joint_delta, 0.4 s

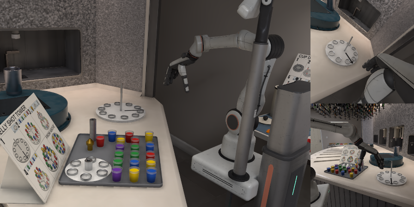R joints 10 -18 121 -4 48 -27, 524 -34 219, 0 0 -100, 100 0 0, 136, tips 21 -15 175, 30 148 177, 6 149 178, -18 150 173, -40 147 146. Torso joints 455. Camera -687 1247 719, 69 -64 -33, -66 -74 6

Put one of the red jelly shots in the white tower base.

R499501500499499501490i495500500m500455488r500463496l501483506
